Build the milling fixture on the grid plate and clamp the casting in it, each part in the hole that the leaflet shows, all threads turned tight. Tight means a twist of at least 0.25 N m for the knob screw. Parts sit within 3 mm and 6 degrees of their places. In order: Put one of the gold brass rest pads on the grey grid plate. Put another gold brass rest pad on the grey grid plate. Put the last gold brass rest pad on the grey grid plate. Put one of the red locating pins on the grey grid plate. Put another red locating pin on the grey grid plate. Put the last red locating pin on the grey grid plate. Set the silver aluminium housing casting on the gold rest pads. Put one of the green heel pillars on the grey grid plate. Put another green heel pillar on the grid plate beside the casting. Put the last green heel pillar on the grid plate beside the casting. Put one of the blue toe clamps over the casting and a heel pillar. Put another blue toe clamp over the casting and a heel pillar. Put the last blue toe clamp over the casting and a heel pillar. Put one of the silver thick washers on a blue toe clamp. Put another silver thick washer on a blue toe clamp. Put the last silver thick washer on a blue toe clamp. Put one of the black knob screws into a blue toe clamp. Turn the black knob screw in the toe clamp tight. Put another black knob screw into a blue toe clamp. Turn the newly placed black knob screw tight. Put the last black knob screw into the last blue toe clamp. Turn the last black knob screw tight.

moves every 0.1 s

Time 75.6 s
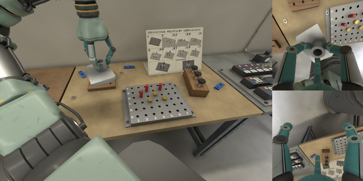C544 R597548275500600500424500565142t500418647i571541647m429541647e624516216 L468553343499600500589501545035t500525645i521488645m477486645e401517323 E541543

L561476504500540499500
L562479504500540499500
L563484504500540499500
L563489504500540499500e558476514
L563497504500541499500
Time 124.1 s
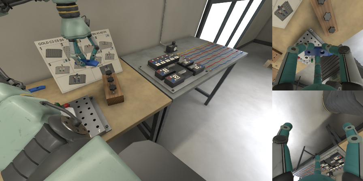C544 R597548275499600500424499565142t500418647i571541647m429541647e624515216 L445556351501600500594499534031t500522645i519492644m476486646e391516309 E541543

L447509465500525501500
L448515466500525501500e473510445
L450520467500525501500e477512445
L454529470500525501500
L459536473500525501500
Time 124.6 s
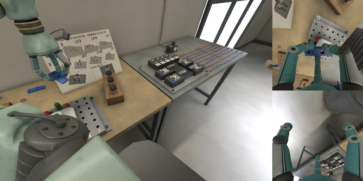C544 R597548276499600500424499565142t500418647i571541647m429541647e624516216 L421565336501600500600499495031t500521645i518491644m476486646e378522283 E541543

L466545477500524501500i493497498m511509495
L474550482500523501500
L483552487500520501500e491525482
L490550492500515501500i495502498m513506495e492525491
L495538496500509500500
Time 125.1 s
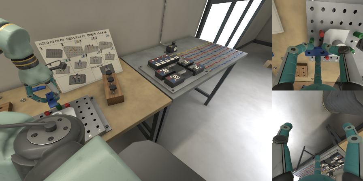C544 R598548276499600500424499565142t500418647i571541647m429541647e624516217 L410588329500600500592500461031t500521645i518490644m475486647e373533269 E541543

L498525497
L500511498
Lm512508495
Li494500498
hold
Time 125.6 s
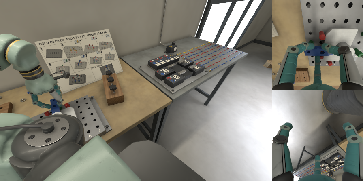C544 R598548276499600500424500565142t500418647i571541647m429541647e624516216 L410596328500600500591500458030t500521645i518492644m476486646e372536268 E541543

hold
hold
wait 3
L500499499499500501500i493499498m511509495
L501499499498498503500
L501501499498498504500
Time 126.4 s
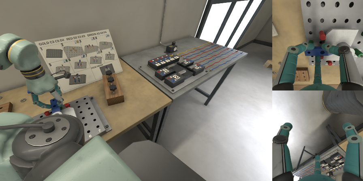C544 R598548276500600500424500565142t500418647i571541647m429541647e624516216 L410596329498600498591501459030t500521645i518491644m475486646e373536270 E541543

L501502499
L500504499
L500504498
L500505498
L500504498
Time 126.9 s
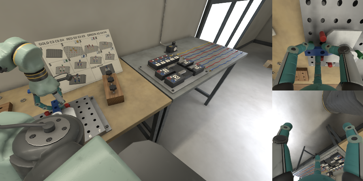C544 R597548276500600500424500565142t500418647i571541647m429541647e624516216 L410599329497600498592502460030t500521645i518491644m475487646e373536271 E541543

L500502499
L500500499
L500499499m511507496
L500499499t500498499i497500499m506504498
Lt500501500i501500500m499500500
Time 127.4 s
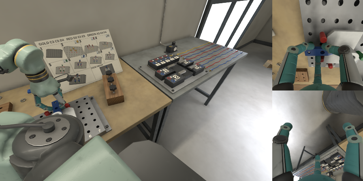C544 R597548276500600500424500565142t500418647i571541647m429541647e624516216 L410600329497600498592502460031t500522645i518491644m474486647e373536271 E541543

L500497498t500502500i502499500m499499500
L499496498t500503500i503498500m498499500
Lt500504500i503497500m497499499
Lt500504500i503498500m497498499
L500498498i502498500m499499500
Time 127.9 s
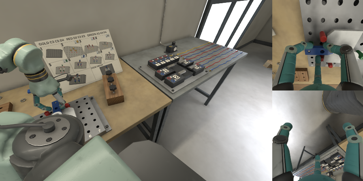C544 R597548276500600500424500565142t500418647i571541647m429541647e624516216 L409599329497600498592502460040t500527645i522489644m471484646e373536271 E541543

Lm501500500
Lt500503500i503497501
Lt500504501i504497502
L500494499i504497502m501500500
L500487499i503497501e501497501
L500473499501500499500t500501501i502498501e502492498
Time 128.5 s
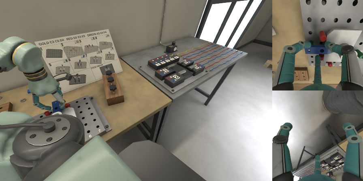C544 R597548276500600500424500565142t500418647i571541647m429541647e624516216 L409598328497600498592502460046t500531646i526486646m472484646e373535271 E541543

L500459498501500498500e503486494
L500463498502500497500
L500481498
L500497499
hold
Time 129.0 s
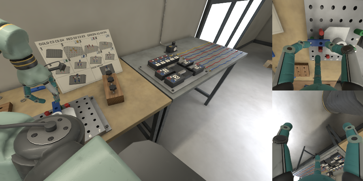C544 R597548276499600500424499565142t500418647i571541647m429541647e624516217 L409586328500600500592500460047t500532647i527484647m472484646e373532269 E541543

hold
hold
hold
hold
B495502500
B486506500
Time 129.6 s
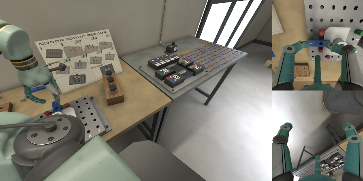C544 R597548276499600500424500565142t500418647i571541647m429541647e624516216 L409586328500600499592500460047t500532647i528484647m472484646e373532268 E541543

L498499498501500499500 B476511500
B467515500
B459518501
B452521501
B446523501
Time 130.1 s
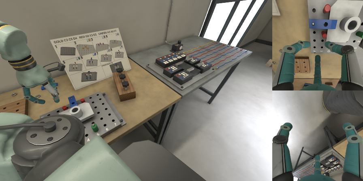C544 R597548275500600500424499565142t500418647i571541647m429541647e624515216 L409586328500600500592500460047t500532647i528484647m472484646e373532267 E541543

B442525500
B439527500
B437528501
B436528501
B437527501
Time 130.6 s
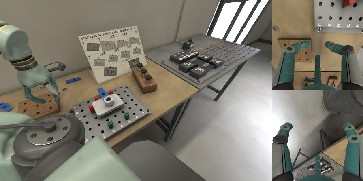C544 R597548276500600500424500565142t500418647i571541647m429541647e621516215 L409586328500600500592500460047t500532647i528484647m472484646e370532266 E541543

B439526500
B443525501
B449523501
B456520501
B463516500
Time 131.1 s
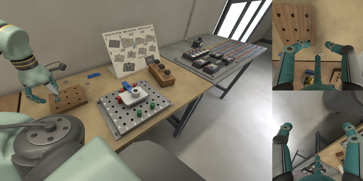C544 R598548276500600500424500565142t500418647i571541647m429541647e625516217 L410587329501600500592500460047t500532647i528484647m472484646e374532269 E541543

B471512500
B481508500
B490504500
hold
hold
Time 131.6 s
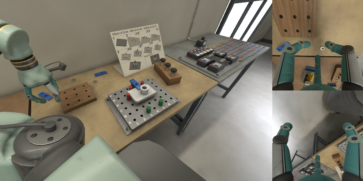C544 R598548276500600500424500565142t500418647i571541647m429541647e625516217 L410586329500600500592500460047t500532647i528484647m472484646e374532269 E541543

hold
hold
hold
hold
hold
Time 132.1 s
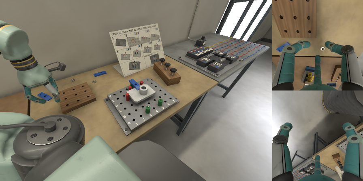C544 R597548276500600500424500565142t500418647i571541647m429541647e624516217 L409586329500600500592500460047t500532647i528484647m472484646e374532268 E541543

hold
L500499500t500501500i501500500m500499500
L495501503500497500500t500503500i502499500m498498500
L487503508500493500500
L476507517500490500500m498499500
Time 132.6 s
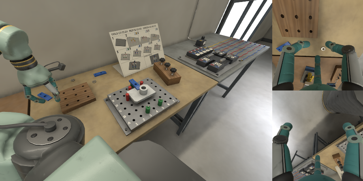C544 R597548276499600500424500565142t500418647i571541647m429541647e624516216 L408587329500600500592500462050t500533647i529484647m472483646e373532268 E541543

L466510525500488500500i501499500
L459513531500487500500e499506515
L455515534501487501500e499510520
L453516536501487501500
L452516536501487501500
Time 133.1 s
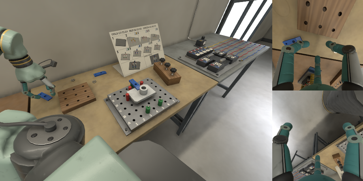C544 R597548276500600500424500565142t500418647i571541647m429541647e624516216 L391593343501600500598499481053t500535647i530483647m470483646e373535276 E541543

L453516536500487501500
R500499498 L454517535501487501500e504511534
L457521532501487501500e504516534
L462523528501488501500e504520531
L475521519501491501500e503517524
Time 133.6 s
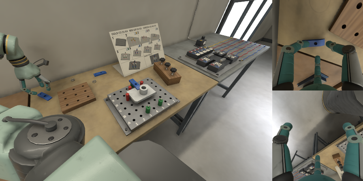C544 R597548276500600500424500565142t500418647i571541647m429541647e624516216 L368603360500600500600500504053t500535647i530483647m470483646e375540290 E541543

L487517511e502512515
L495509503
L498502500500499500500
L500499499
L501499499500500500500
